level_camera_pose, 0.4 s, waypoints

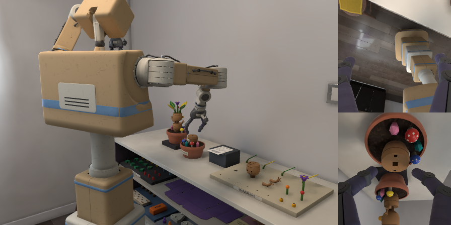R 134 416 1510, -16 92 36, -91 0 -41, 56, tips 0 -36 146, 0 36 147. L -293 60 1605, 0 100 0, 87 0 -50, 126, tips 0 75 146, 0 -74 147. Base. Camera 565, 0 20 98, 100 1 0
R534604628484592536409500459056t500500500i500500500 L427515651500600500587500450126t500500500i500500500 B500500500

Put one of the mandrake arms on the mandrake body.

R546606608483592536409500459029t500511500i500488499
